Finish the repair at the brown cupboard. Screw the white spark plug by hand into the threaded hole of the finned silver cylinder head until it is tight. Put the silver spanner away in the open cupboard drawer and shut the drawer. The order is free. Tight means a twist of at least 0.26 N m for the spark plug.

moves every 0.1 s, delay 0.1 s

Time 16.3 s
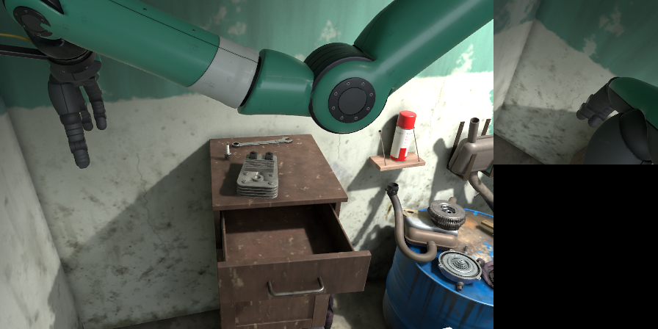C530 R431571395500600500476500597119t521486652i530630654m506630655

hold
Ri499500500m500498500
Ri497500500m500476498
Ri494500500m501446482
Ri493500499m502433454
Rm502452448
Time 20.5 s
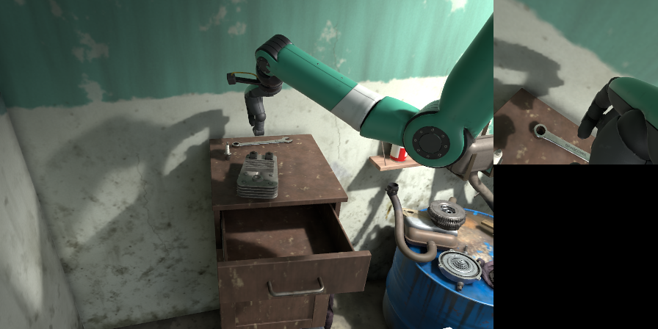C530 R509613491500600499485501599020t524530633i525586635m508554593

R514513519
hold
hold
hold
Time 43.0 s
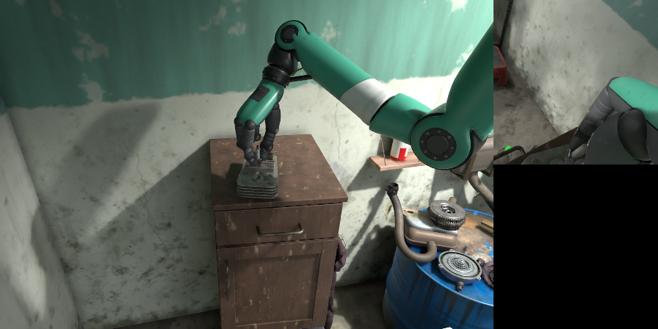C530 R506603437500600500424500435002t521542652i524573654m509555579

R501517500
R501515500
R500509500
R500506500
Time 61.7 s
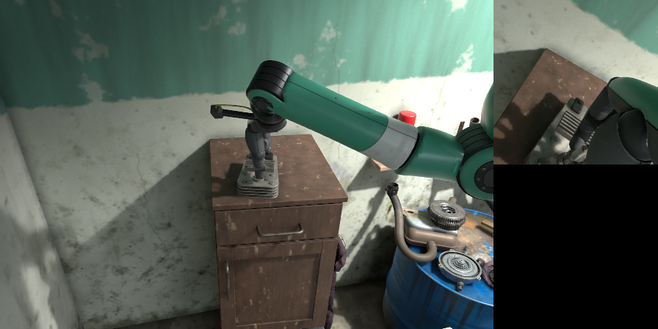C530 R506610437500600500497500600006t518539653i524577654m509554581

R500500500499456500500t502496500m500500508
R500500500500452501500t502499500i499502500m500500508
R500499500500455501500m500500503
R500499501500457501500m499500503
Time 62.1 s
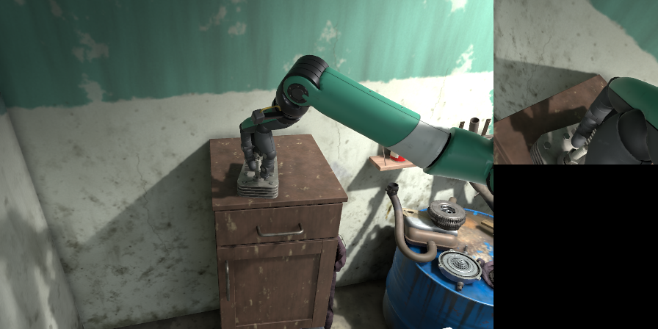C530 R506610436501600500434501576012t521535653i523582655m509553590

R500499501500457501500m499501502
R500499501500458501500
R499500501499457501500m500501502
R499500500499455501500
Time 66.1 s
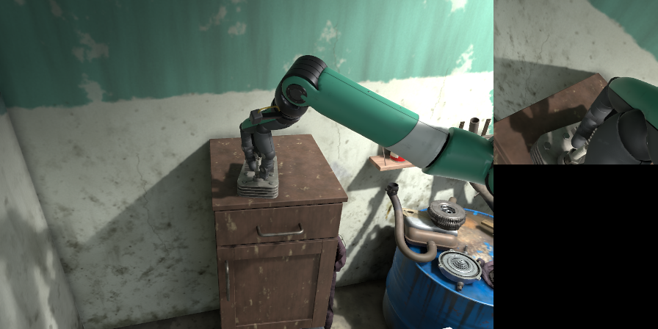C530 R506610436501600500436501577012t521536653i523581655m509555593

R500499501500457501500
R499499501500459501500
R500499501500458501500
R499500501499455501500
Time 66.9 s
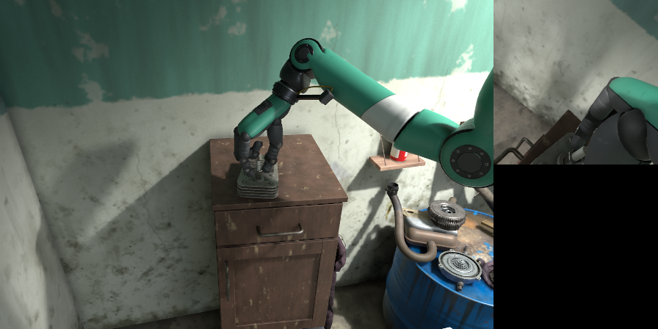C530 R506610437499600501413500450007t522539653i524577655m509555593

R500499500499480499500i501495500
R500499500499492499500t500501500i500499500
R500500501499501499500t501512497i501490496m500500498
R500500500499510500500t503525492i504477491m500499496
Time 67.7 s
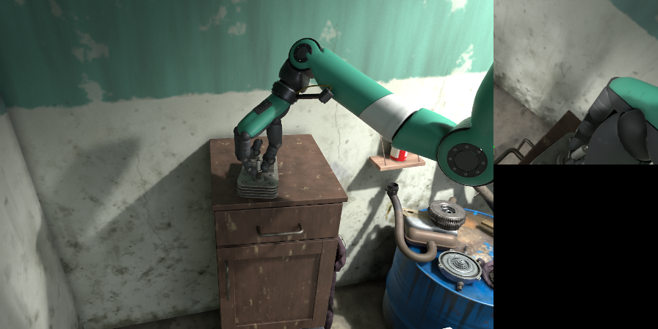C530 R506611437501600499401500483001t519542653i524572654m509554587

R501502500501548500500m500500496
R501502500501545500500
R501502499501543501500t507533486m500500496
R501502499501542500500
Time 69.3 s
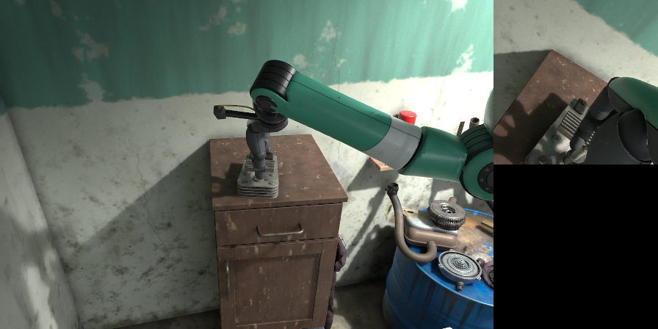C530 R506610436500600500486500599008t520538652i524578654m509554581

R501500500500452500500i499503500m500500510
R500499501500454501500t501499501
R500499501500457502500m500500506
R500499501500458501500i500500501
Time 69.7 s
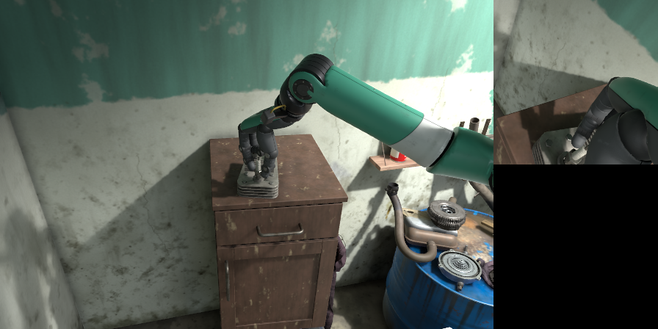C530 R506610436501600500425501566012t521535653i523581654m509554591

R500499501500458501500m500501502
R499500500499457501500
R499500500499455500500
R500500501499452500500t500504500i500494500
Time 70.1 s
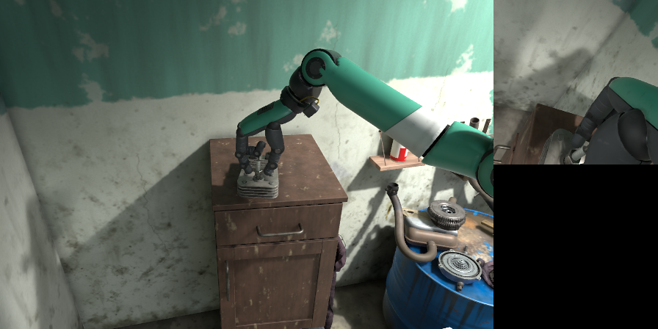C530 R506611436501600501400501506013t521535653i523581655m509555593

R500499501499449500500t501505500i501493500
R499499501499452500500t500505500i501493500
R499499501499464500500t500505500i501493500
R500498500499478500500t500502499i501496499
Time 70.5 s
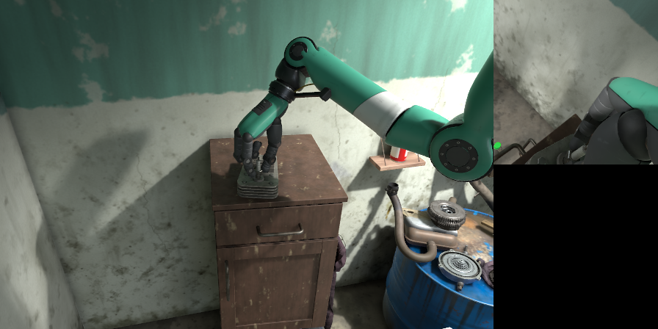C530 R506610437499600501419500442005t522539654i524575656m509555593

R500499500499490499500t501515495i503483494m500500498
R500500500499500499500t502528489i505471487m500499496
R500500500500509499500t504534486i507465483
R501500500500520500500m500500496
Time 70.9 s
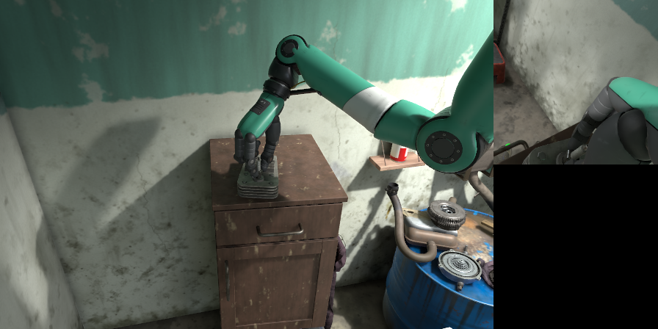C530 R506611437500600500420500440001t519542652i528572655m509554589

R501501500500537500500t507534486m500500496
R500501501500548500500t509534486m500500496
R501501500500550500500m500500496
R501502500501548500500
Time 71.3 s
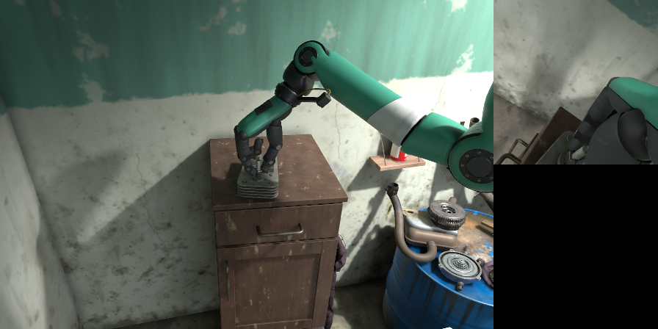C530 R506611437501600499400501510001t518542652i524572655m509554584

R501502500501545500500m500500496
R501502499501543501500
R501502499501542501500t510534485m500500497
R501502499501541500500t510534486m500501498
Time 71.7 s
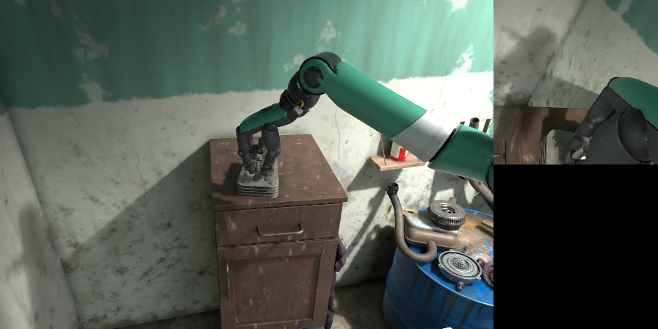C530 R506611437500600499422500563001t518542652i524572655m509554581

R501502499501542499500
R501501498500545499500
R500501498500549499500t509532487i506468485m500501499
R500500499501542499500t505516495i503484494
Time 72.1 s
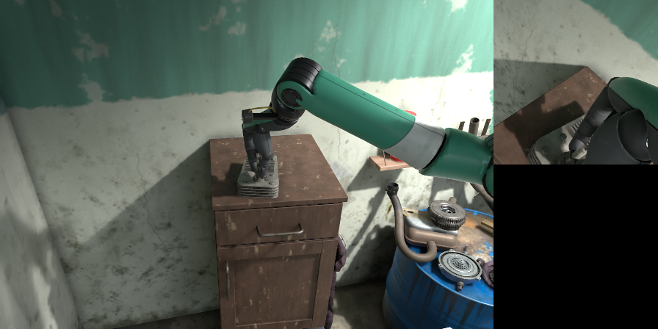C530 R506611437499600499480501598002t519542652i524572655m509556579

R500499499501529499500t499500500i499500500m500499500
R500498499500516499500t500499500i499501500m500499501
Rt500498500i500501500
Ri500501499
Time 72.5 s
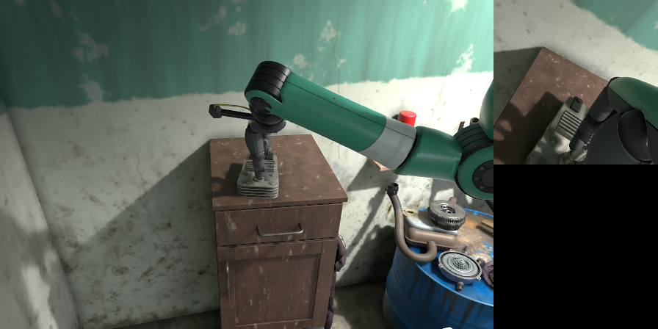C530 R506610436500600500508500600005t519539653i524575655m509555580

R500499500500500500500t501497499i500502499
Rt501495500i499506499m500499505
Rt502496500i499506500m500500506
Ri499504501m500500504
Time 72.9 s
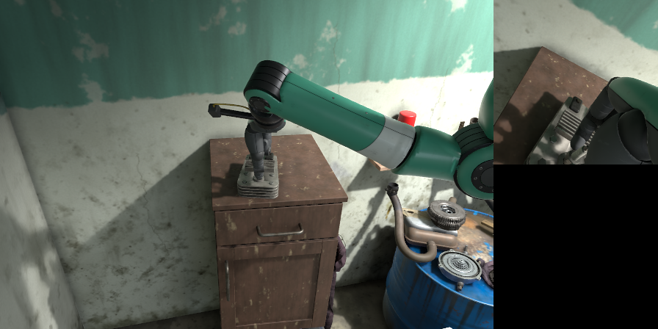C530 R506610436500600500508500600012t520535652i523580654m509554584

R500500500500495500500m499500508
R500500500500488500500t501500501i500499500
R500500500500475500500m500500506
R500500500500459500500
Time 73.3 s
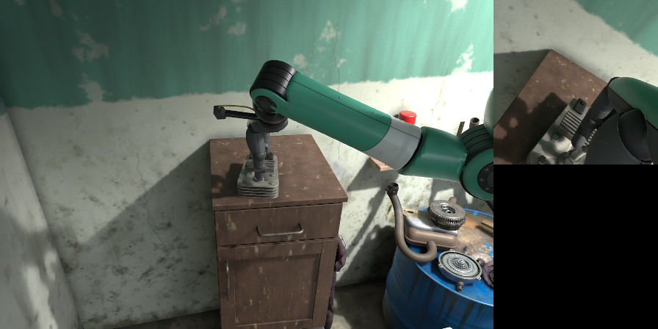C530 R506610436500600500487500599013t521535653i523581655m508554591

R501500500500453500500
R500500501500454501500m500500501
R499500501500456502500
R500499500500458501500
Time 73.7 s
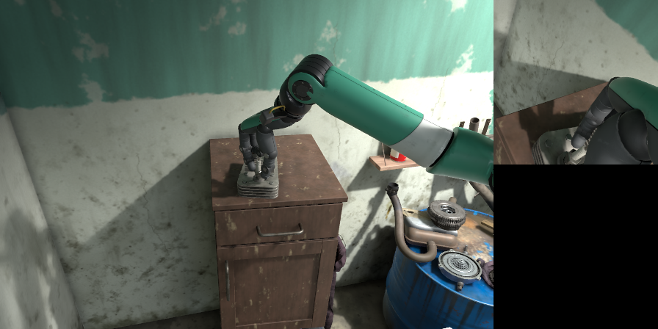C530 R506611437501600500426501567012t521535653i523581655m509554593

R500499500500458501500
R500500501499457501500
R499499501499455500500
R499499501499453500500t500504500i500497500
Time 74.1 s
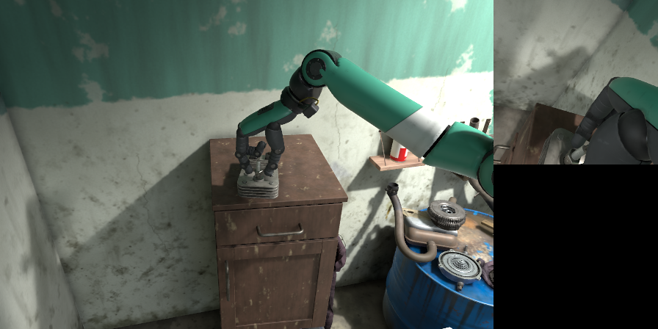C530 R506611436501600501400501507012t521535653i523581655m509554593

R499500501499450500500t500506500i500496500
R500500500499450500500i501495500
R500499500499463500500t500505500i501495500
R499498501499478500500t500500499i501495500
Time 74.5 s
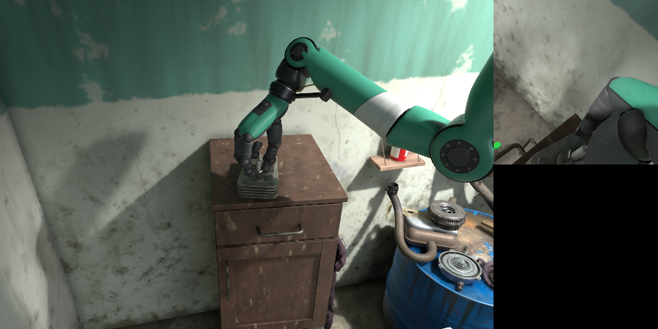C530 R506611437499600501418500443005t522540654i524576655m509554593

R499499500499489499500i500495500
R500499500499498499500t500510497i501493497m500500499
R501500500499508499500t502524492i503481492m500500497
R500500501500519500500t504536487i506470486m500499496
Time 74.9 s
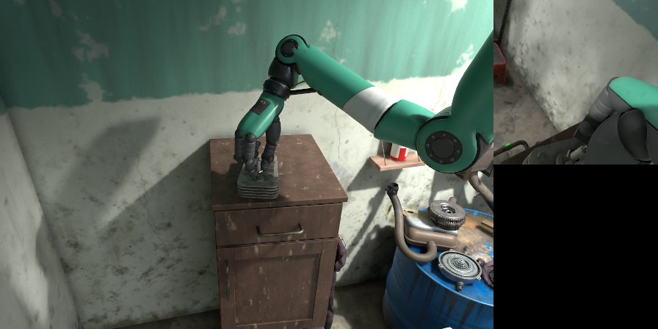C530 R506611437500600500420500439003t521541653i524574654m509554592

R500501500500535500500t504535486i506468485m500500496
R500502500500547500500m500500496
R501502500501550500500t506534486i506468485m500500496
R501502500501548500500t508534486m500500496
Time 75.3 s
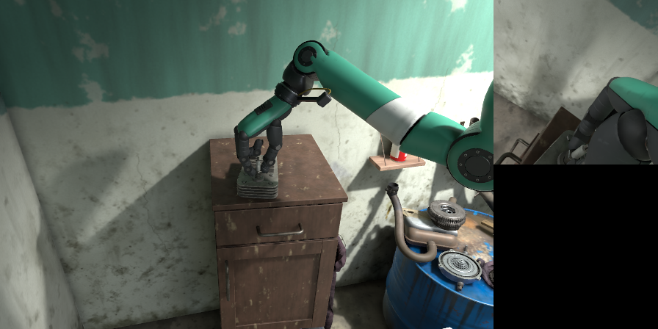C530 R506611437501600499400501499000t518543652i525573654m509554586

R501502500501545501500m500500496
R501502500501543501500
R501502500501542500500t510534486m500500496
R500502499501542500500
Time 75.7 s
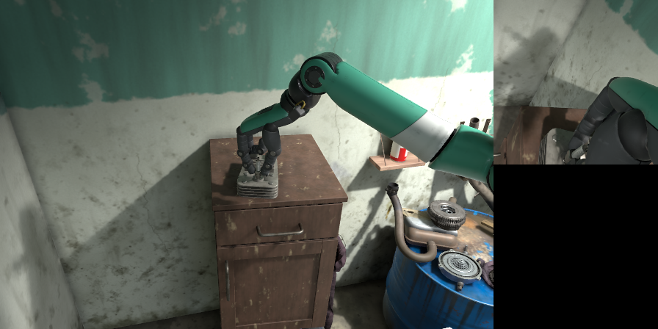C530 R506611437500600499421501561000t518543652i525573654m509554582

R500502499501541500500
R500502499500544499500m500501498
R500501500500549499500
R500500499501543499500t505518494i502483494m500501500
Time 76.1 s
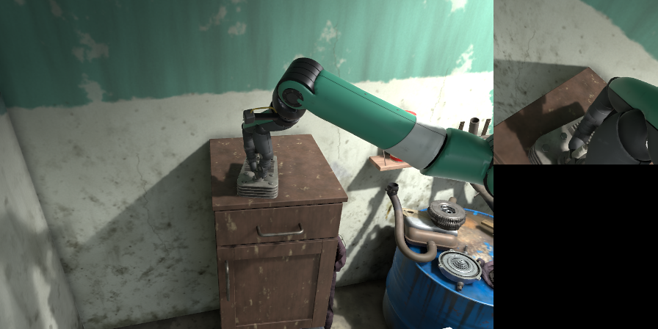C530 R506611436499600499486500599001t518543653i525573654m509555579

R500499499501530499500t500501500i500500501m500499501
R500499500500517499500t500499500i500501500
R500499500500507499500t500498500i500501500
R500499500500497499500t501499499i500501499
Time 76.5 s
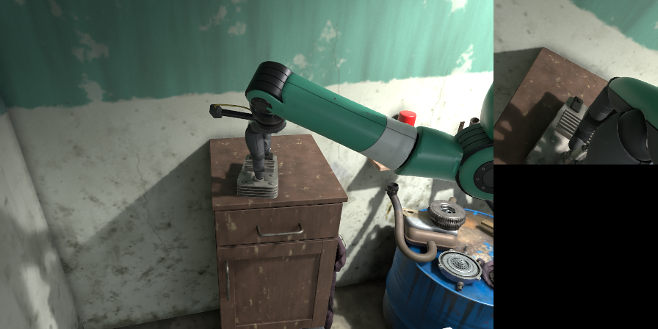C530 R506611436499600500508500600004t518540653i525576655m509554580

R500499500500488499500t501498499i500502499
R500500500500476500500t502494500i499505500m500500505
R500500500499461500500t502495501i498505500m500500507
R501500500500453500500t502497501m500500508
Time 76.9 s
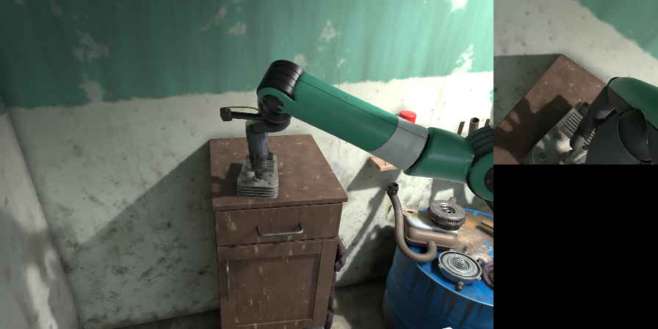C530 R506611436501600499471501596011t520536653i524580655m509554584

R500500501500454501500i499501500m500500507
R500500501500456501500m500500506
R500499500500457501500m500500503
R500499500500458501500m500501502
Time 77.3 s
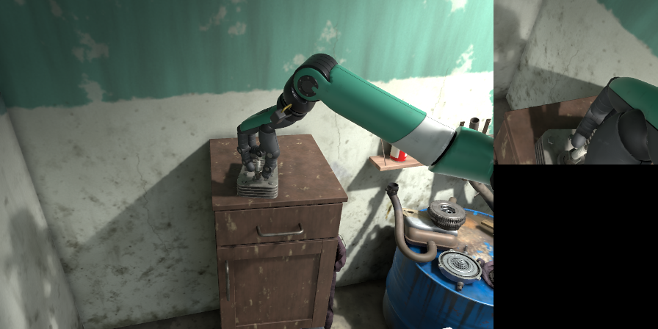C530 R506611436501600500413501549012t521535653i523581655m509554592

R500500501499457501500
R499499501499455501500
R499499501499453500500t501503500i500499500
R499500500499450500500t501505500i500496500
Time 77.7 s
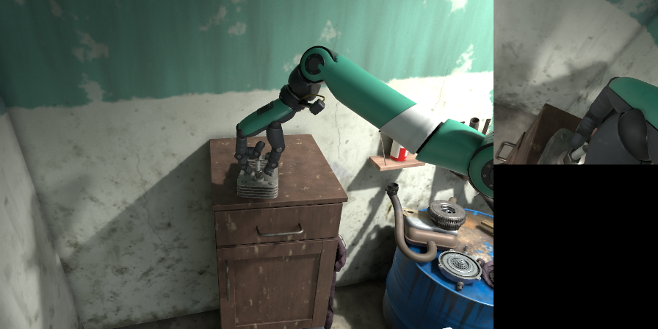C530 R506611437500600501400500491012t521536653i523581655m509554593

R499500500499450500500
R500499501499461500500t500504500i500496500
R500498501499476500500t500499500i501496500
R500499500499489499500
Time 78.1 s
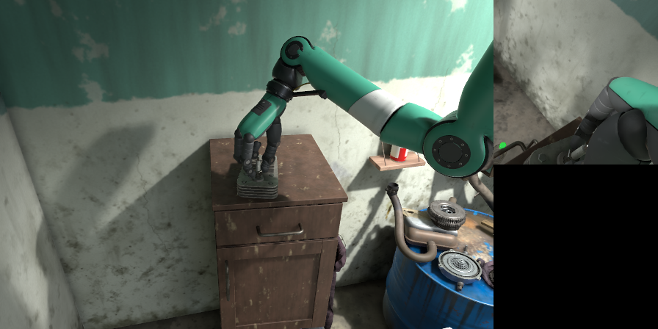C530 R506611437499600501422500438006t522540653i524576655m509554593

Ri500499500
R500500500499507500500t501513497i501489497m500500498
R500500500500517500500t503527491i504477491m500499496
R501501500500533500500t504535486i506468485
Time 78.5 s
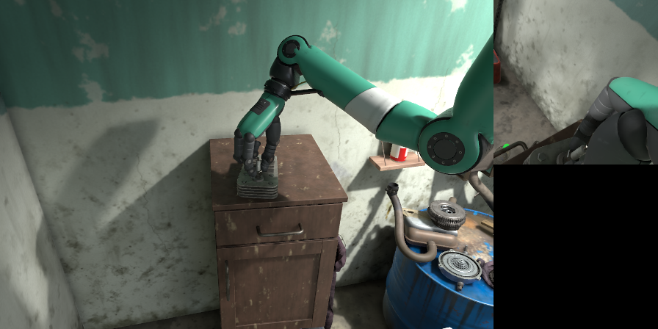C530 R506611437500600500416500446002t521542653i524574654m509554591

R501502500500547500500m500500496
R501502499501550500500t505533486i505469485m500500496
R501502500501548500500t507533486m500500496
R501502500501545501500m500500496
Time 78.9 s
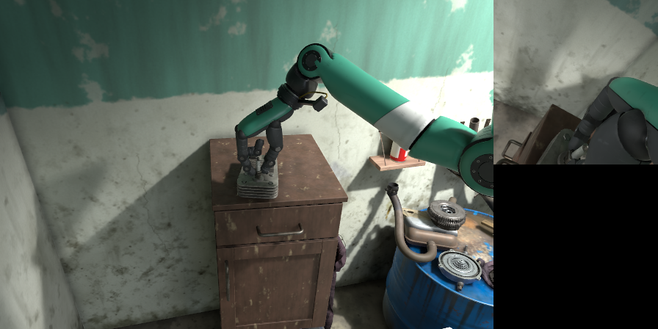C530 R506611437501600499403501523000t518543652i525573654m509554585

R501502500501543501500t509533487m500500496
R501502500501542500500
R501502499501542500500i505469486m500500496
R501502499501542500500
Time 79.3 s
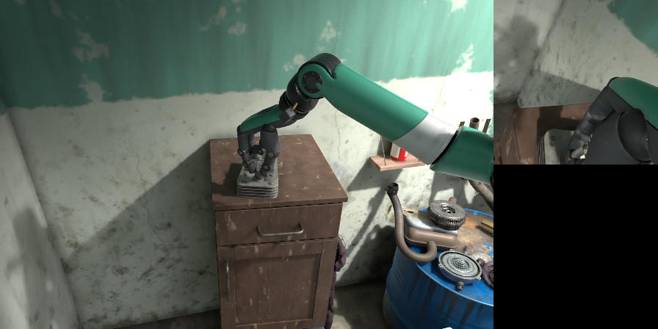C530 R506611437500600499430500572001t519543652i525573654m509554581

R500502499500544499500
R500502500500548499500m500502499
R501501499501544499500t505519494i503482494m500501500
R500499499501532499500t500502500i500498500m500500501
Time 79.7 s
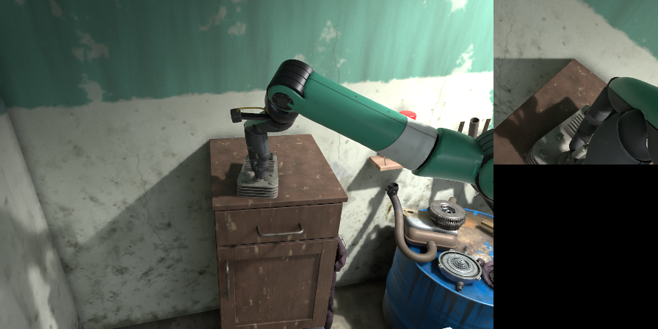C530 R506611436499600500491500600002t520543653i524574654m509555579

R500499500500518499500t500499500i500501500m500499501
R500499500500508499500t500499500i500501500
R500499500500502499500t500499499i500502499
Rt500498499
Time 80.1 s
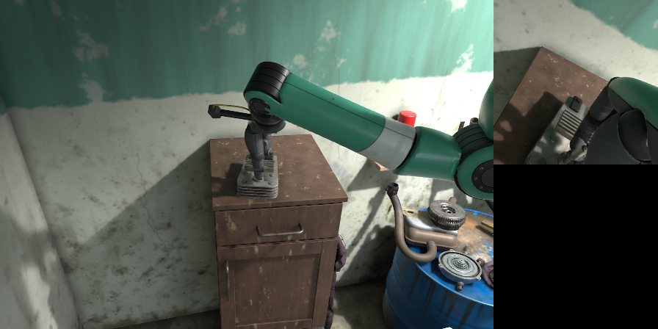C530 R506611436500600500508500600005t519540653i524576655m509554580

Rt500496499i499504499
Ri499503500
Rt501497501m500500503
R500500500500496500500t502498501i500501501m500500507
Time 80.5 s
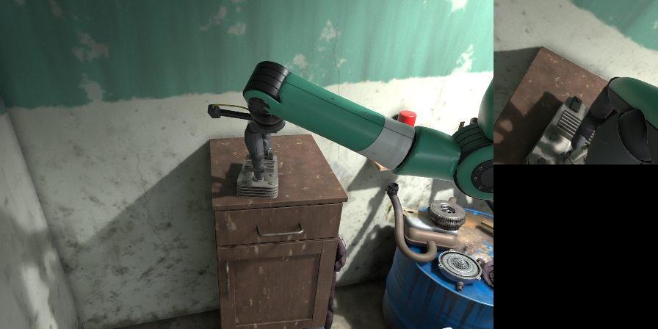C530 R506610436500600500508500600011t519536652i523580654m509554581

R500500500500489500500t502499501m500500507
R501500500500478500500
R500501500499463500500m500500503
R500500500499453500500m499500503
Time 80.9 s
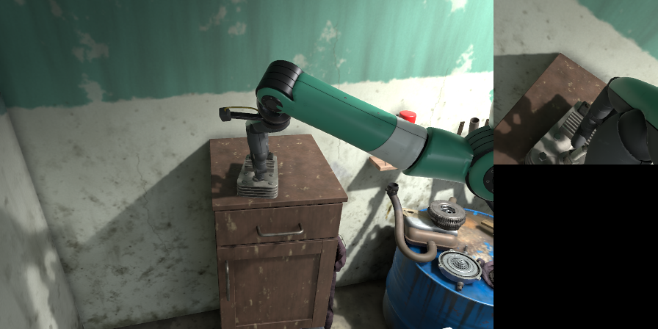C530 R506611436501600499473501596012t521535653i523580655m509554588

R500499500500453501500i500501500
R500499501500456502500m500500503
R500500501500457501500m500500503
R500500501500458501500
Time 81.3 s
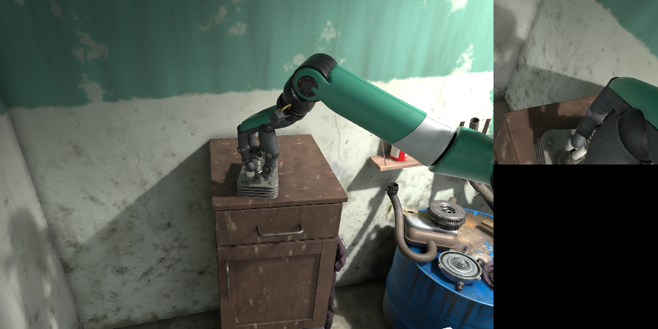C530 R506611436501600500418501557013t521535653i523581655m509554591

R500500501500458501500
R500499501499456501500
R499500500499453500500t501502500i500498500
R499499500499450500500t500505500i500495500
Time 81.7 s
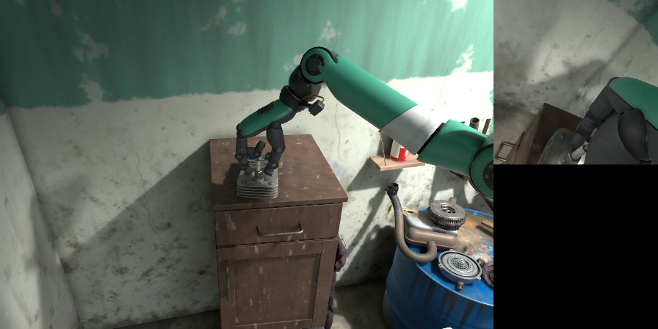C530 R506611437500600501400500493012t521535653i523581655m508554592

R499499501499449500500
R500499501499460500500t500504500i500495500
R500499500499475499500t500504500i500495500
R500499500499487499500t500501500i501495500
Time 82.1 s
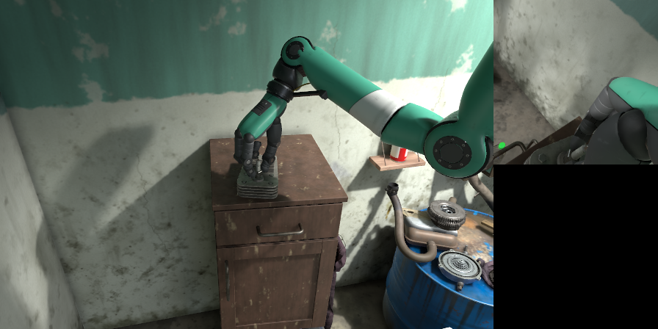C530 R506611437500600501423500436005t521540653i524575655m508554592

R500499501499497499500t501504499i501495499
R500500500499507500500t501518494i503483493m500500497
R500501500500516500500t503530489i505470487m500499496
R501501500500531500500t504534485i506467484
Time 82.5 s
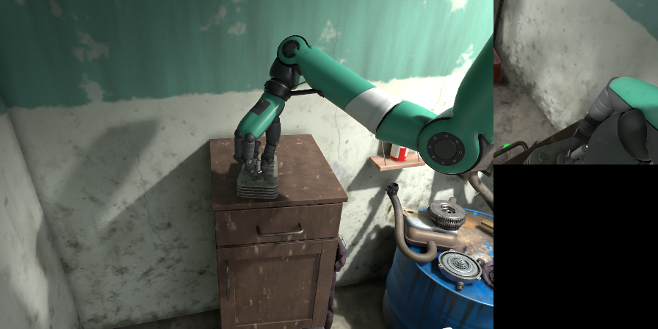C530 R506611437500600500417500445002t521542653i526573655m508554590

R501502500500545500500t505534486m500500496
R501502499500550500500i502467484m500500496
R500502500501549500500t510533486m500500496
R501502501501546500500i504468485m500500496
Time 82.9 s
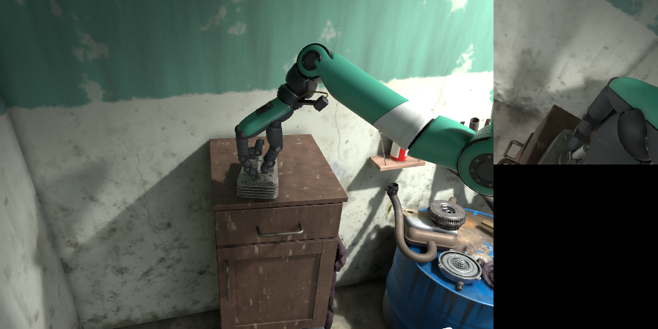C530 R506611436501600499401501513000t517543652i526572654m508554585

R501502501501544500500
R501502500501542500500t511533486m500500496
R501502500502542500500
R501502500501542500500t512533486m500501497
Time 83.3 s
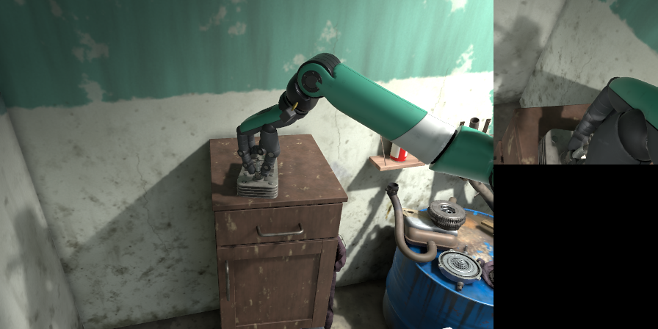C530 R506611437500600499429501571000t518543652i526573654m508554581

R501502500501544500500
R501501500501548499500
R500500499500545499500t506521493i502480492
R500499499500533499500t500504499i500496499
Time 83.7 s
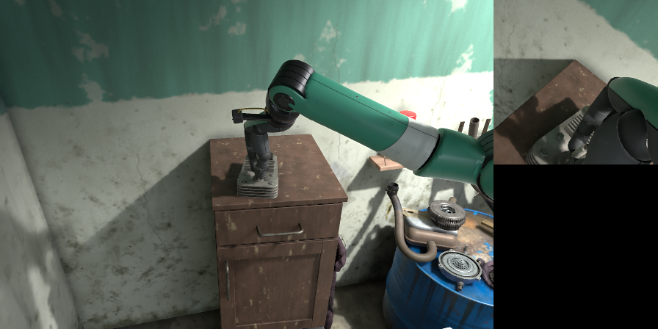C530 R506611436499600500490500600001t520543652i525573655m508555579

R500499500500520499500t498499500i500501500m500499501
R500499500t499499500
R500499500500499499500t500499500i501501500
R501499500500491499500t500498500i500502500
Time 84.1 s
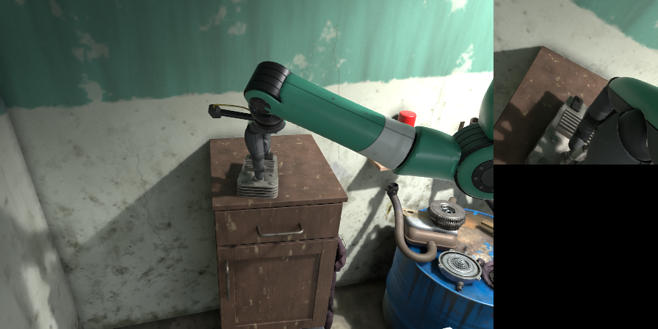C530 R506611436500600500506500600004t518540653i526576655m508554580

R501500500500479500500t501494500i499505500m500500504
R500500500500463500500t502495500i498506500m500500508
R500500500500454500500t503497500i498504500
R500499500500453501500m500501508
